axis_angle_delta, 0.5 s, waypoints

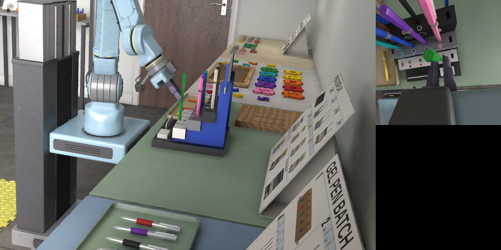R 399 -294 150, 67 3 -74, 5 -100 0, 8. Base. Camera 667 -1573 494, -17 93 -31, 97 21 9

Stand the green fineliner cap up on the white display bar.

position: 1.0 0.0 -0.4; rotation: -0.16 -0.98 0.06 0.8; gripper: 0.0
base: 0.0 0.0 0.0
